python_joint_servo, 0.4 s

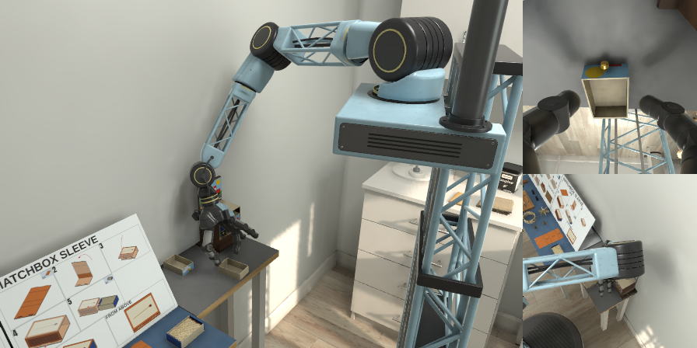R joints 37 91 34 92 116 -43 -39, 546 -56 839, -34 12 -93, -31 -95 -1, 63, tips 0 -44 176, 30 122 159, 0 42 178, -30 124 157. Torso joints 891. Camera 35 1046 1653, 31 -86 -40, -94 -34 1
arm.servo_j([0.649, 1.596, 0.586, 1.603, 2.029, -0.748, -0.673])
arm.gripper.move(0.063)
arm.move_thumb(0.000, -0.044, 0.176)
arm.move_index(0.030, 0.122, 0.159)
arm.move_middle(0.000, 0.042, 0.178)
arm.move_ring(-0.030, 0.124, 0.157)
torso.move(0.891)

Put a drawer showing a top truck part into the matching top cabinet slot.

arm.servo_j([0.640, 1.631, 0.578, 1.571, 2.019, -0.735, -0.668])
arm.move_thumb(0.000, -0.045, 0.176)
arm.move_index(0.030, 0.126, 0.156)
arm.move_ring(-0.030, 0.124, 0.158)
